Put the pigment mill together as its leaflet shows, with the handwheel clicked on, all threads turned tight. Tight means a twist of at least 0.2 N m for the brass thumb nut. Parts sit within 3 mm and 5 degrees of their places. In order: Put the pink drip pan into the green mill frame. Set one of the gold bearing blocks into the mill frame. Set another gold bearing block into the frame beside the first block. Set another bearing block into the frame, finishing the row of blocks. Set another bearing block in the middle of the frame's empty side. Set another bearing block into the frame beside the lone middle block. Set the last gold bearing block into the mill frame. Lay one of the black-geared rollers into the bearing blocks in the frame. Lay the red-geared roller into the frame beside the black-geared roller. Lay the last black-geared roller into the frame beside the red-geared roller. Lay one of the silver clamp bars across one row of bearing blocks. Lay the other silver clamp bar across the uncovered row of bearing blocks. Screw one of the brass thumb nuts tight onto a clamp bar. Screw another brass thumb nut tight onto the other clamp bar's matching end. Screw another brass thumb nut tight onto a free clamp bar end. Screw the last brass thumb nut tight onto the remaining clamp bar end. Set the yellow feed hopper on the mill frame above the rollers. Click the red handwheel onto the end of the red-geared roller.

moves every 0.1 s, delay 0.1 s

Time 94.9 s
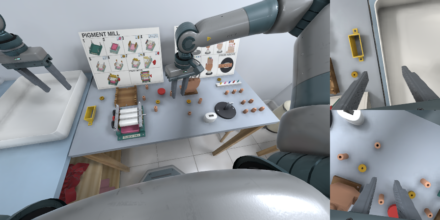C555 R523608346499600500409499459040e608522336 L378590339500600501402500483080e344529261

R536511506
hold
hold
hold
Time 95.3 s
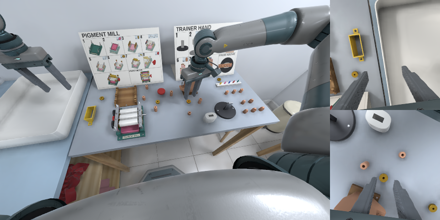C555 R534612348500600500410500456040e616525333 L377590339500600501402500483080e343529261

hold
hold
R501511499
R501523499
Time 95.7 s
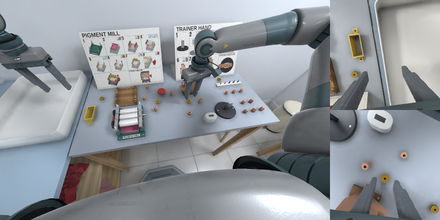C555 R535612349500600500410500456040e616526333 L378590339500600501402500483080e344529261

R500531499
R500531500
R500523500
R500514499
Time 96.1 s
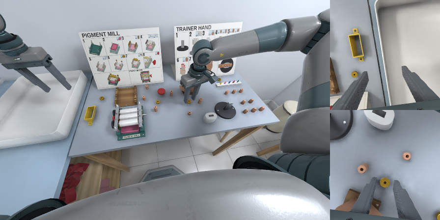C555 R535622348500600499410500456040e615531334 L378590339500600501402500483080e344529261

hold
R501502499500500500460
hold
hold
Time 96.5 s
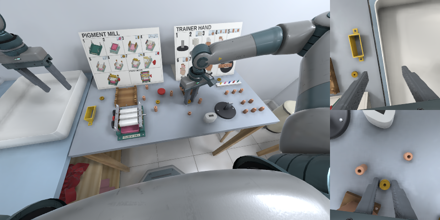C555 R535623349500600500410500456024e615532335 L378590339500600501402500483080e344529261

hold
R501498499
R499487499e500491499
R496473498501499500500e498483498
R485461496501494500500e488476502
R472456493500488500500e478473507
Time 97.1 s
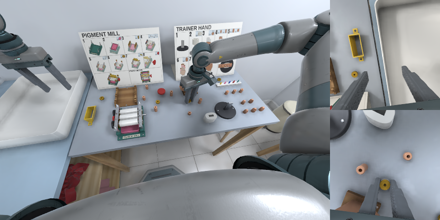C555 R534619348500600500410500456024e614528334 L377590339500600500402500483080e343529261

R456460489500480500500e462475515
R444467487499473500500e449480521
R434475484500468500500e438483524
R427480482500465500500e430488525
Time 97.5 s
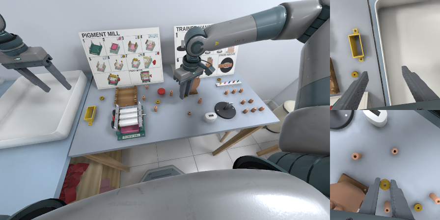C555 R521607346500600500422500438024e601521340 L378590339500600501402500483080e344529261

R424483481500463501500e425490522
R422484481500462501500e423493519
R422485481500462501500e422495515
R423486481500463501500e423497511
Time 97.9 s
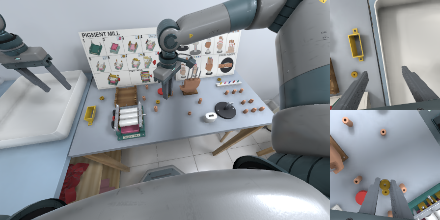C555 R497602340501600500452500412024e577517346 L378590339500600500402500483080e344529261

R429489482500467501500e428500507
R437493484500472501500e437503504
R452502487500481501500e451506502
R466509491e464510502
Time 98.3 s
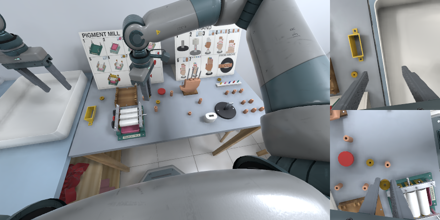C555 R476599335501600500485500401024e556517347 L378591339500600501402500483080e344529261

R481510494
hold
hold
hold
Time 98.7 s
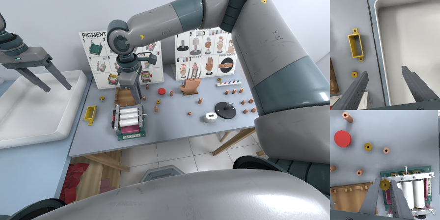C555 R469602333500600500491500400024e551519347 L378590339500600501402500483080e344529261

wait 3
R502500499
R502501499
R502504499
R502506500
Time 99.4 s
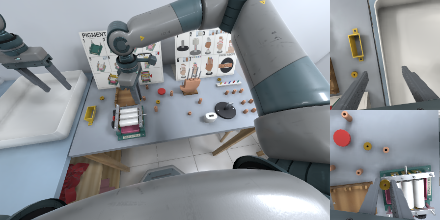C555 R469602333500600500491500400024e551519348 L378590339500600501402500483080e344529261

R501507500
R501507499
R501507499
R501506499
